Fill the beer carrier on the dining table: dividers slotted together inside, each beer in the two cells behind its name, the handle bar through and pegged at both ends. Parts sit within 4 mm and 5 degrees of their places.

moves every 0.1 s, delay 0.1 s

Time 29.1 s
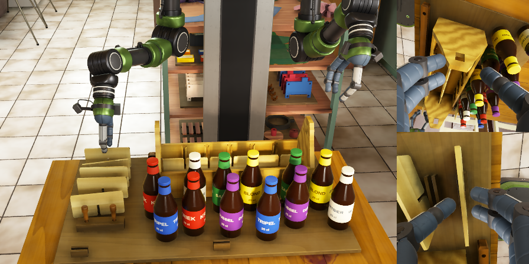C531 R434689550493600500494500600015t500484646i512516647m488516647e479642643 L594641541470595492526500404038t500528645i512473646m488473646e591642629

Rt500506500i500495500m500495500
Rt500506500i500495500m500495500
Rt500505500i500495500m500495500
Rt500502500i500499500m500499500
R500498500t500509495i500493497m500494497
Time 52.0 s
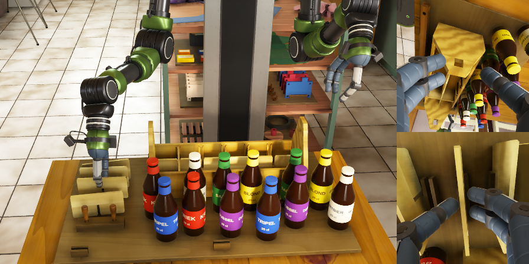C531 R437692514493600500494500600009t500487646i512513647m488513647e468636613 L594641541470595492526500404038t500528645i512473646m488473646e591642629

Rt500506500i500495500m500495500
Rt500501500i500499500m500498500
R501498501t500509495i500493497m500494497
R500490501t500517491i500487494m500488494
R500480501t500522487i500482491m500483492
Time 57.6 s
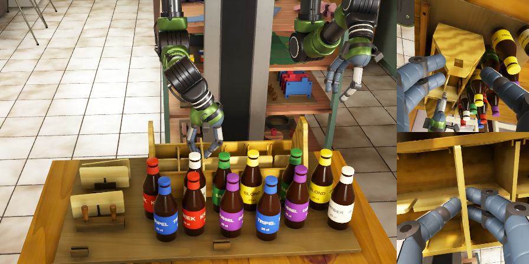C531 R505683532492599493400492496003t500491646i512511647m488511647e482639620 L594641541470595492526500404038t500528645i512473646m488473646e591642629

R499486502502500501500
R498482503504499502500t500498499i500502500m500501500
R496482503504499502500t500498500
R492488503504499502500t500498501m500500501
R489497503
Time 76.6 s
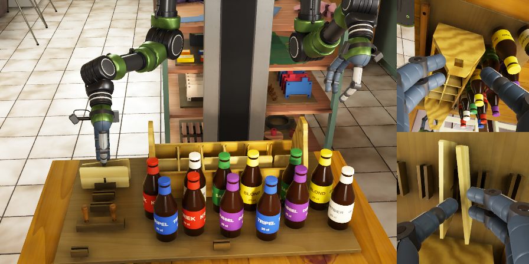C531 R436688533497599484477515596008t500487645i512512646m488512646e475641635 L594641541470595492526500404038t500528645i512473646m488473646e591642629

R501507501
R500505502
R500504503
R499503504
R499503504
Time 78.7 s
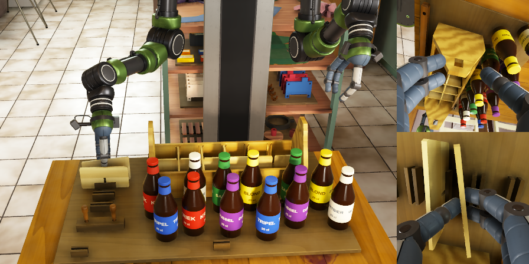C531 R436692535497599484477515596000t500492644i512508646m488508646e475642637 L594641541470595492526500404038t500528645i512473646m488473646e591642629

R500473501500499500500
R500462501500496500500
R500451501501493500500
R500442501502490501500
R500436501502488501500
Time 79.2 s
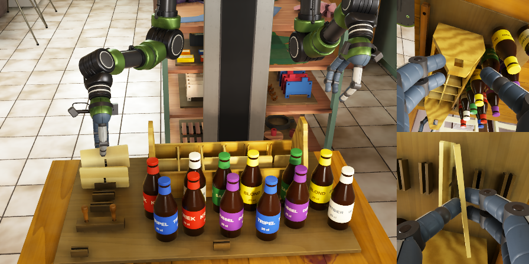C531 R436680535498599484474515595000t500492644i512508646m488508646e474641635 L594641541470595492526500404038t500528645i512473646m488473646e591642629

R500433501502486501500
R500432501502486501500
R500432501503486501500
R505434500503485501500
R513436500503483501500
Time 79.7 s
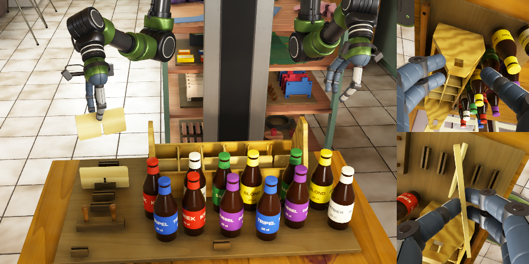C531 R436651535499599486455512589000t500492644i512508646m488508646e467639624 L594641541470595492526500404038t500528645i512473646m488473646e591642629

R527444500503482501500
R542456501503481502500
R554473501503481502500
R562488501503483502500
R566500500502484501500
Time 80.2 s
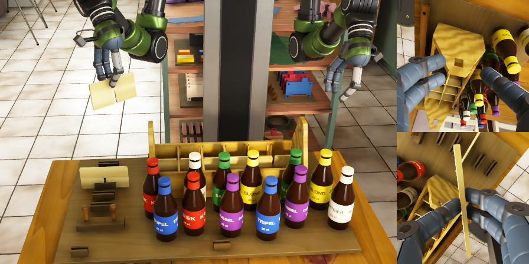C531 R449629535499599490433507574000t500492644i512508646m488508646e464634610 L594641541470595492526500404038t500528645i512473646m488473646e591642629

R567506501502485501500
R566508500502486501500t500519490
R566509500501486502500
R566509500501486502500
R566509501501486502500
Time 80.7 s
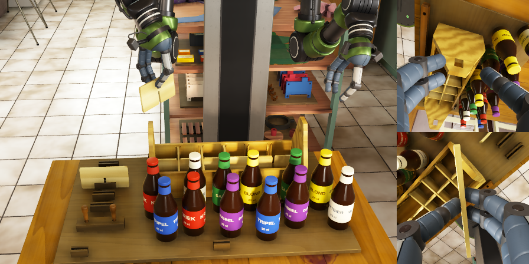C531 R478631534498600493417502556000t500492644i512508646m488508646e474635610 L594641541470595492526500404038t500528645i512473646m488473646e591642629

R566509501501486501500
R566509501501486501500
R566509501501486501500
R566510501501486502500
R564514501500486502500
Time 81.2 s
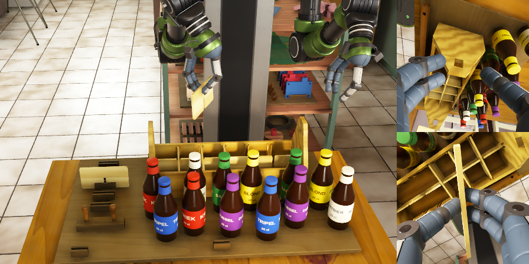C531 R507636534496600494407498537000t500492644i512508646m488508646e484635609 L594641541470595492526500404038t500528645i512473646m488473646e591642629

R562520501500485502500
R555531501500483502500
R545542501500482502500
R533552501500483502500
R520557501500485502500
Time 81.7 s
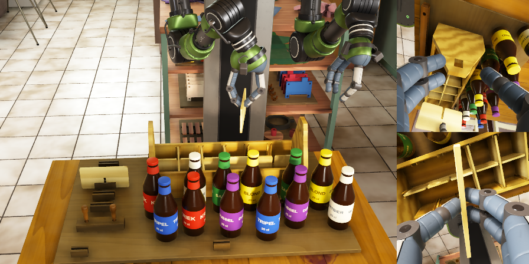C531 R533647534493600494401494514000t500492644i512508646m488508646e493634609 L594641541470595492526500404038t500528645i512473646m488473646e591642629

R510552501500487501500
R503540501500491501500
R500526502500494500500
R499513502
hold
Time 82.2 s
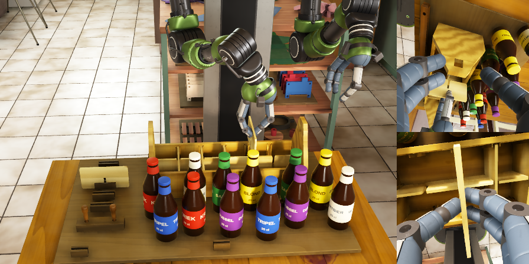C531 R538667534491599493400491496000t500492644i512508646m488508646e493636613 L594641541470595492526500404038t500528645i512473646m488473646e591642629

hold
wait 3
R499499501t500518491m500482491
R498499501
hold
hold
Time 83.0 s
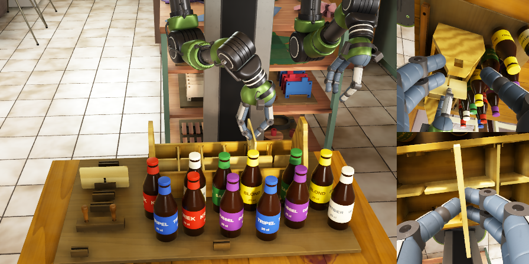C531 R538668534492599493400491495000t500492644i512508646m488508646e493636613 L594641541470595492526500404038t500528645i512473646m488473646e591642629

hold
R500504501
R500509502
R500511502
R499511502
R499515501
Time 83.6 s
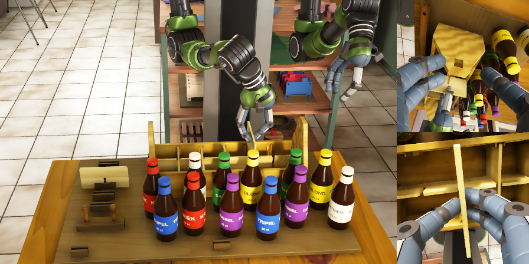C531 R538671534492599493400491495000t500492644i512508646m488508646e492636614 L594641541470595492526500404038t500528645i512473646m488473646e591642629

R499521501
R499526501
R499528501
R499522501
R500513501
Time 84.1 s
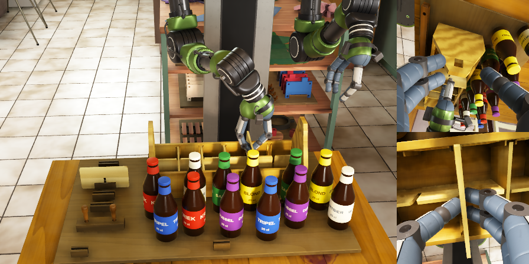C531 R538680534492599493400491495000t500492644i512508646m488508646e492637616 L594641541470595492526500404038t500528645i512473646m488473646e591642629

R500505501
hold
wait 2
Rt500509496i500491496m500491496
R499498501t500501500i500499500m500499500
R498497501t500499500i500501500m500501500
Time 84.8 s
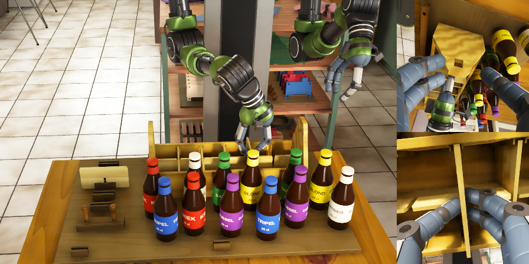C531 R538684534492599493400491495000t500492645i512508646m488508646e492637616 L594641541470595492526500404038t500528645i512473646m488473646e591642629

R498495501501500500500t500498500i500503500m500503500
R499490501t500497499i500503499m500504499
R499486501502500501500i500503499
R498483502503500502500t500498500i500503500
R496482503504500502500m500502500
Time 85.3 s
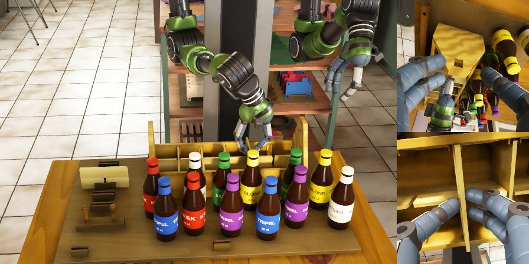C531 R538681534491599494401491495007t500488644i512512646m488512646e492637616 L594641541470595492526500404038t500528645i512473646m488473646e591642629

R492488503504500502500t500498501
R488496502
R490501501502500501500
hold
hold
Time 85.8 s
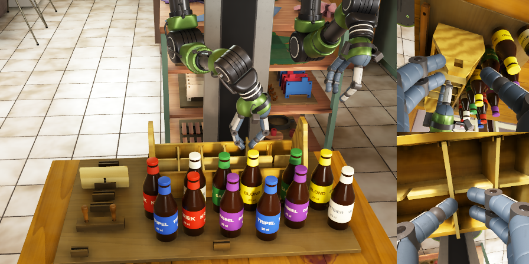C531 R535677535489599499401489495011t500486645i512513646m488514646e492636614 L594641541470595492526500404038t500528645i512473646m488473646e591642629

hold
R500500501
R500501501
R500504501
R500508501t500499500
R500513501
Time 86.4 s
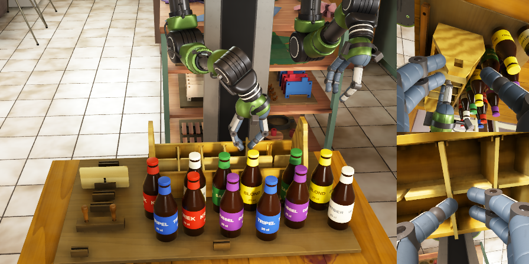C531 R534678535489599499401489495011t500486645i512513646m488514646e492636613 L594641541470595492526500404038t500528645i512473646m488473646e591642629

R500516501
R500517502
R499516501
R499512501
Rt500498501
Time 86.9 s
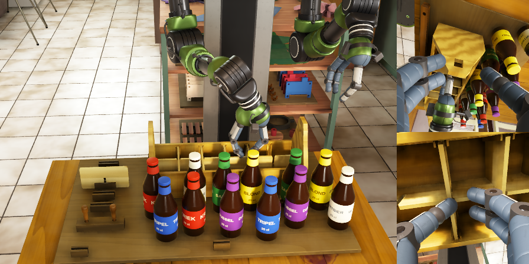C531 R535684535489599499401489495011t500486645i512513646m488514646e492636614 L594641541470595492526500404038t500528645i512473646m488473646e591642629

Rt500497502
hold
Rt500495503
R497504501t500489503i500506500m500505500
R497496501500503501500t500486503i500507500m500506500
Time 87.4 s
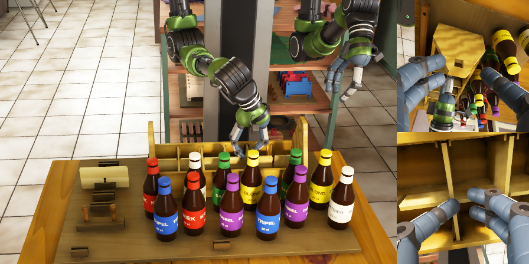C531 R535684535489599499401489494009t500488644i512513646m488514646e492636614 L594641541470595492526500404038t500528645i512473646m488473646e591642629

R496485501500506500500t500485503
R492469501499512500500t500487502
R485454500499516499500t500499500i500501500
R473450500499520499500t500504499
R462453498499521498500t500506499
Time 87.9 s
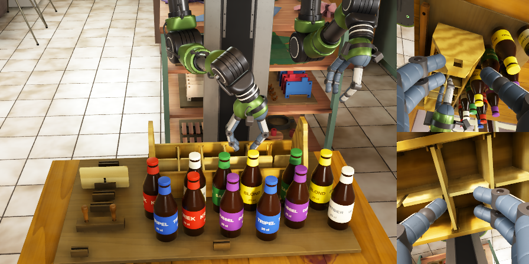C531 R532676535490599500401490506030t500473647i512520646m488520646e491637615 L594641541470595492526500404038t500528645i512473646m488473646e591642629

R451463496499522499500
R443472495499521499500
R438480495499520500500
R435485495499519500500
R434487495498519500500
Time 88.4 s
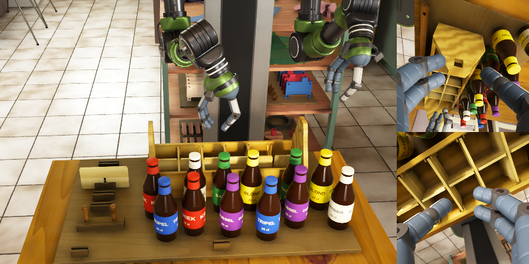C531 R511660533492600501408492538024t500479646i512520646m488520646e485638617 L594641541470595492526500404038t500528645i512473646m488473646e591642629

R434488495498519500500
R434488495498519500500
R435488495499519500500
R435488495499519500500
R435488495499518500500
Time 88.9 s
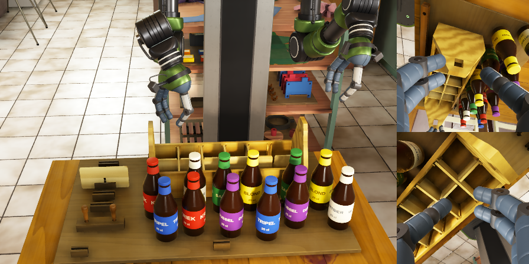C531 R482655530494600501422495563024t500479646i512520646m488520646e478638617 L594641541470595492526500404038t500528645i512473646m488473646e591642629

R434488495498518500500
R435490495498519500500
R437495496498520501500
R441503496498521501500
R449516496498522501500
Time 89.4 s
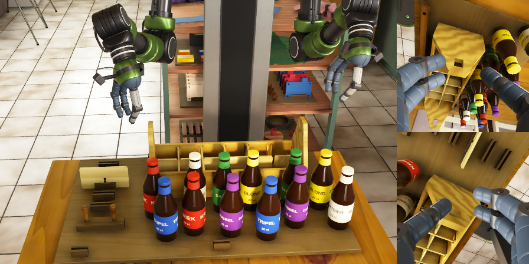C531 R454650527495600501444497583024t500479646i512520646m488520646e470636613 L594641541470595492526500404038t500528645i512473646m488473646e591642629

R459528497498522501500
R471542498498522501500
R482553500498521501500
R492559501498520501500
R498558501498517502500
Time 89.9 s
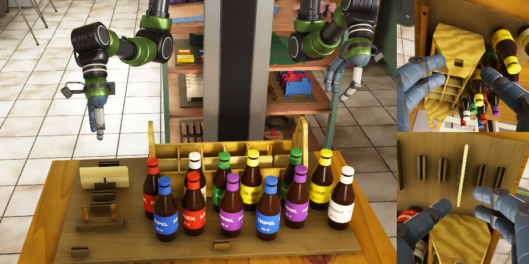C531 R436664526495600500474499597024t500479646i512520646m488520646e467637617 L594641541470595492526500404038t500528645i512473646m488473646e591642629

R501548501498514502500
R502536501499510501500
R501520501
hold
hold
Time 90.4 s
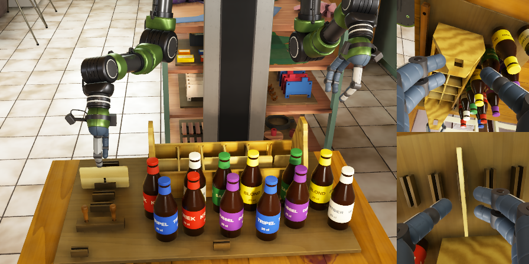C531 R436683526493600500494500600024t500479646i512520646m488520646e471639623 L594641541470595492526500404038t500528645i512473646m488473646e591642629

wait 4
R501499500
hold
hold
hold
R501509501t500505500i500496500m500497500
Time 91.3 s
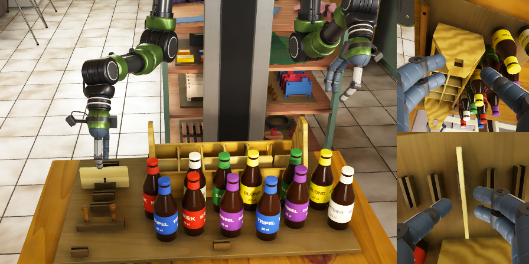C531 R436684526493600500494500600024t500479646i512520646m488520646e471639623 L594641541470595492526500404038t500528645i512473646m488473646e591642629

R500518501i500495500m500496500
R500523502t500505500
R500521501t500505500i500495500m500496500
R500514501t500505500i500495500m500496500
Rt500505500i500495500m500496500
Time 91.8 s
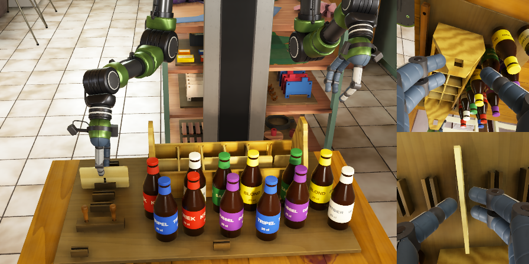C531 R436692526493600500494500600012t500486646i512514647m488515646e471639623 L594641541470595492526500404038t500528645i512473646m488473646e591642629

Rt500506500i500495500m500496500
Rt500506500i500495500m500496500
Rt500505500i500495500m500496501
R500497501t500500499i500500499m500496500
R500490501t500506497i500495498m500497499
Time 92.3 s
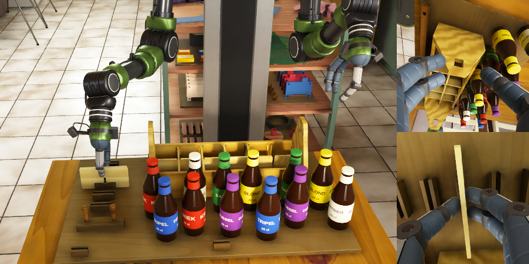C531 R436692526493600500494500600002t500491647i512510648m488510647e471639624 L594641541470595492526500404038t500528645i512473646m488473646e591642629

R500480501t500515493i500489495m500492496
R500468501500498500500t500522488i500483492m500486492
R501457501500495500500t500522488i500482492m500484492
R501447501500490500500i500482491
R500439501501487500500
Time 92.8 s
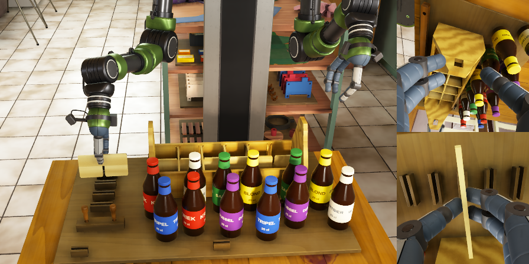C531 R436681526493600499490500600000t500494645i512509647m488510646e471639623 L594641541470595492526500404038t500528645i512473646m488473646e591642629

R500435501501485500500
R502434501501484500500
R509436502501482500500
R519439503502481501500
R533449504502479501500
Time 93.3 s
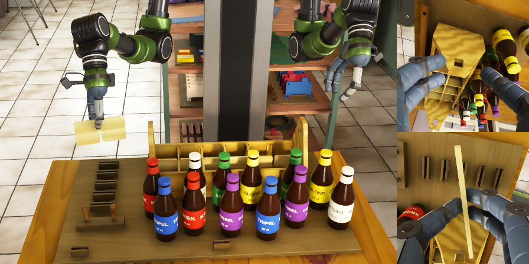C531 R438653526493600498467499594000t500494645i512509646m488510646e467636615 L594641541470595492526500404038t500528645i512473646m488473646e591642629

R546461504502479500500
R557477505501480500500
R563489506501482500500
R565499506501483500500
R566503506501484500500
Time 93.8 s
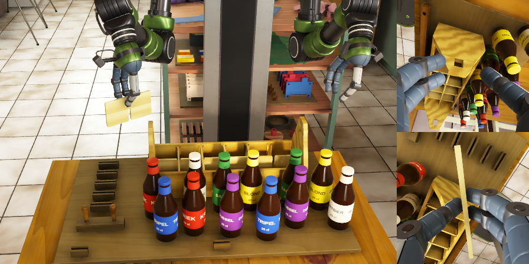C531 R460640528492600498440497580000t500494645i512509646m488510646e470635610 L594641541470595492526500404038t500528645i512473646m488473646e591642629

R566504506501484500500
R566504507501484500500
R565504507501484500500
R565505507501485500500
R565505506500485500500t500520489m500483492
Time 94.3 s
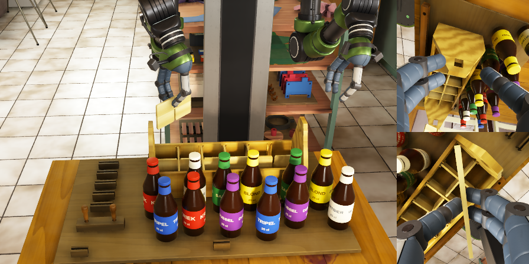C531 R489642530491600498423495563000t500494645i512509646m488510646e479636612 L594641541470595492526500404038t500528645i512473646m488473646e591642629

R565505506500485500500
R565504506500484500500
R565504506501484500500
R565504506501484500500
R565505506500484500500
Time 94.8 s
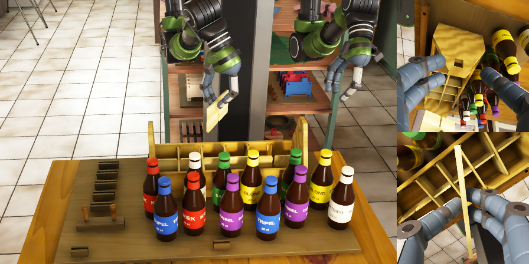C531 R517644532491600496410493543000t500493645i512509646m488510646e487636611 L594641541470595492526500404038t500528645i512473646m488473646e591642629

R565507507500484500500
R564511507500483500500
R559521506500482500500
R552532505500481500500
R539543504500481500500
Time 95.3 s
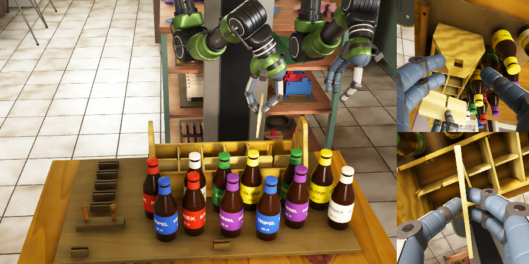C531 R545650534491599494402492518000t500493645i512509646m488510646e497633609 L594641541470595492526500404038t500528645i512473646m488473646e591642629

R526548504500482500500
R513543503500486500500
R505532502500490500500
R501518501
R500508501
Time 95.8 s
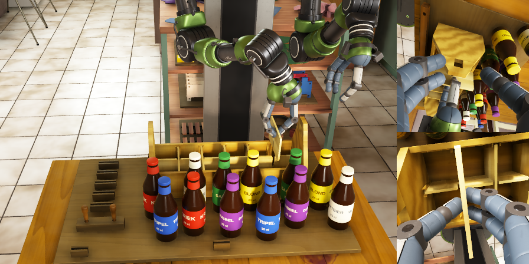C531 R555668535491599493401491496000t500493645i512509646m488510646e500633610 L594641541470595492526500404038t500528645i512473646m488473646e591642629

hold
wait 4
R498499501t500519490m500482491
hold
hold
hold
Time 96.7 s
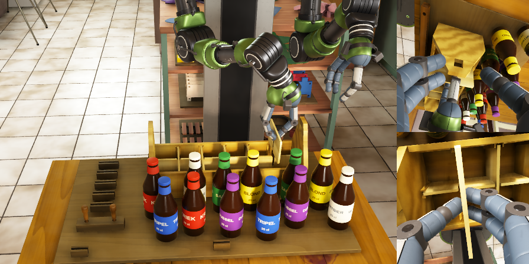C531 R555669535491599493401491495000t500493645i512509646m488510646e500633610 L594641541470595492526500404038t500528645i512473646m488473646e591642629

R499503502500501499500
R500506502501501499500
R500509502
R500510501
R499515501
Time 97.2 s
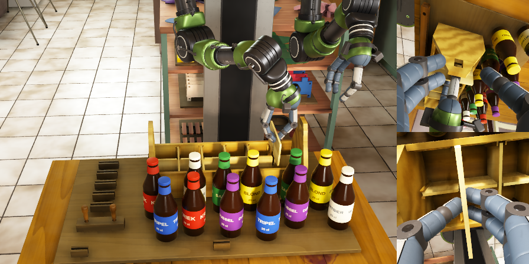C531 R555672535492599494400492496000t500493645i512509646m488510646e499634611 L594641541470595492526500404038t500528645i512473646m488473646e591642629

R499520501
R499526501
R499527501
R499521501
R499512501
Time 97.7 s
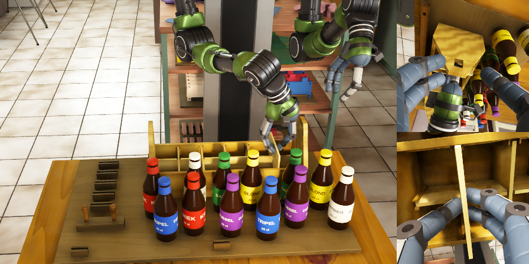C531 R555681535492599494400492496000t500493645i512509646m488509646e499634612 L594641541470595492526500404038t500528645i512473646m488473646e591642629

R499505501
hold
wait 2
R498498501t500515493i500486494m500486493
Rt500505498i500495498m500495498
R497496501t500499500i500501500m500501500
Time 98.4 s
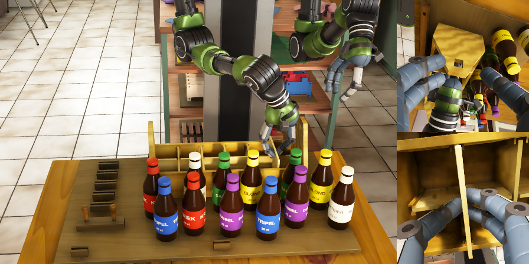C531 R555684535492599494400492496000t500493645i512509646m488509646e498634612 L594641541470595492526500404038t500528645i512473646m488473646e591642629

R497494501t500498500i500502500m500502500
R498490501501500500500t500497500i500503500m500503500
R498486502502500501500t500497499i500504500m500504500
R498482502503500502500i500503500m500502500
R496482503504499503500i500501500m500500499
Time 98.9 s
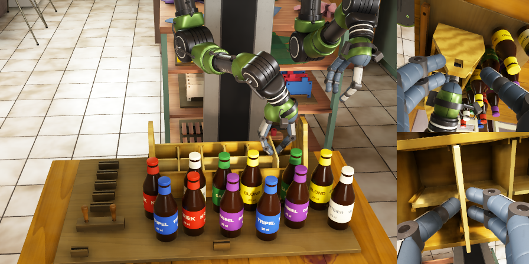C531 R554681535492600495400492496007t500489646i512512647m488513646e498634612 L594641541470595492526500404038t500528645i512473646m488473646e591642629

R492488503t500498500m500499500
R488495502502499501500m500500501
R490500502t500498501m500501501
R494501502501500501500t500499500
Rt500499500
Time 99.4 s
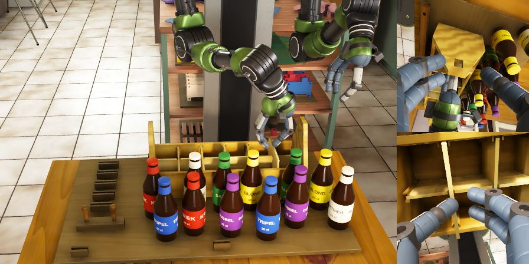C531 R551677536489599499401489494011t500486645i512514647m488514647e498634610 L594641541470595492526500404038t500528645i512473646m488473646e591642629

hold
hold
hold
R500500501
R500501501
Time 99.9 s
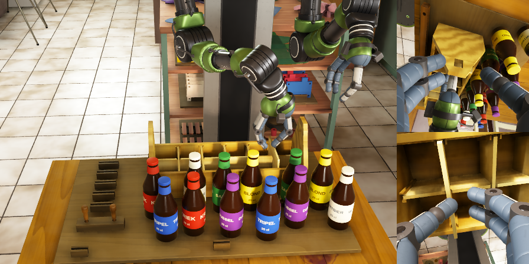C531 R551677536488599499401488495011t500485645i512514647m488514647e498634610 L594641541470595492526500404038t500528645i512473646m488473646e591642629

R500504501
R500508501
R500512501
R500516501
R499518501
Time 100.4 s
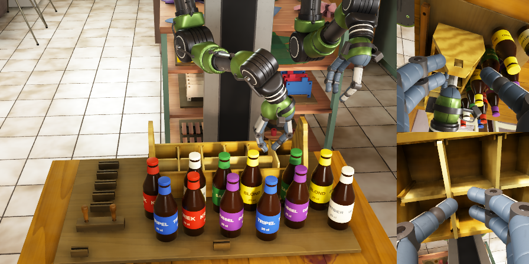C531 R551680536488599499401488495011t500485645i512514647m488514647e498634610 L594641541470595492526500404038t500528645i512473646m488473646e591642629

R499517501
R499512501t500499501
hold
R498506501500500500500t500496502
hold
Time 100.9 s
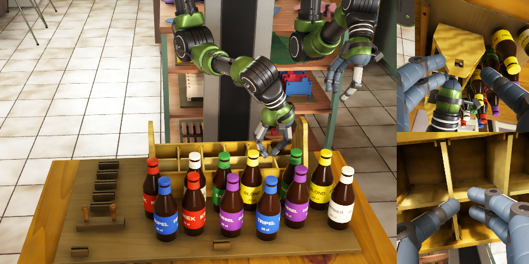C531 R552684536489599499401489495009t500488644i512514647m488514647e498634611 L594641542470595492526500404038t500528645i512473646m488473646e591642629

Rt500494503
Rt500493503
R497508501
R497510501t500492503
hold
R497510501t500490504
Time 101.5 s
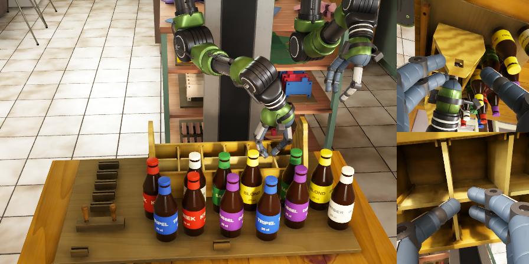C531 R552684536490599499401490494008t500489644i512514647m488514647e498634611 L594641542470595492526500404038t500528645i512473646m488473646e591642629

hold
Rt500489505
Rt500488505
R497508501t500483505i500505500m500504500 L499500499
R496501501501503501500t500472504i500513500m500513500 L497504492500500498500
R495491501502506501500t500468503i500513500m500513500 L493509482501500496500
R490476500503511500500t500468502 L489516469502501492500
R484460500504515499500t500478500 L485521458503501490500
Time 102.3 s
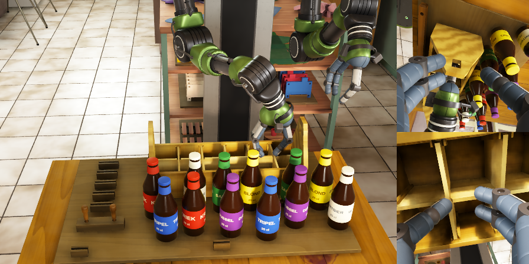C531 R550683536489599500401489497030t500476646i512523647m488523647e498634611 L593643539472596492526500404038t500528645i512473646m488473646e591642627

R471454500504519498500t500503499 L482525452503502488500
R459458501505520498500t500514499 L479527448503501487500
R448467501505520498500t500514499 L479527448502501486500
R441474500505520497500 L480526451502501487500
R437480500505519497500t500504500 L484521460501501489500
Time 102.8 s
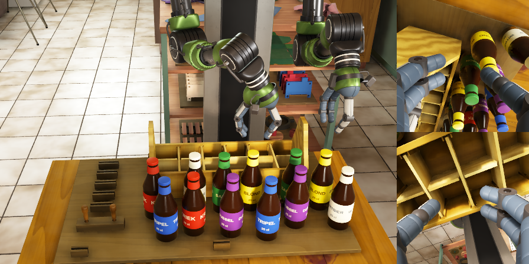C531 R538667536494599509403492523043t500468646i512527647m488527647e493635611 L586654518489599498524501403038t500528645i512473646m488473646e589639612

R436484500504518497500 L488515472501501492500
R436485500504518497500t500501500 L494508485
R436486501504518497500
R436486501503518497500
R436486501503518497500 L500499501
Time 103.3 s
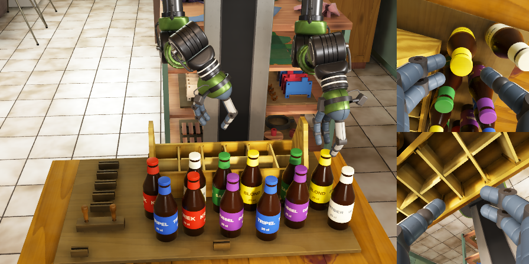C531 R510659535503599516413495549039t500471646i512527647m488527647e483637614 L582660506500600500523500403038t500528645i512473646m488473646e586636603

R436487500503518497500
R436486500503518496500
R436486500503518496500
R436486500502518496500
R436486500502518496500
